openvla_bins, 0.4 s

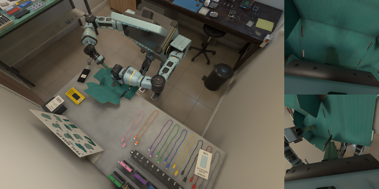R -303 -229 1213, 62 67 40, -54 0 84, 0. L -191 -86 1177, -5 42 91, -83 -53 19, 0. Base. Camera 1883, -1 -44 -90

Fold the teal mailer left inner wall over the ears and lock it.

154 161 109 128 128 128 0 128 128 128 128 128 128 1 128 128 128
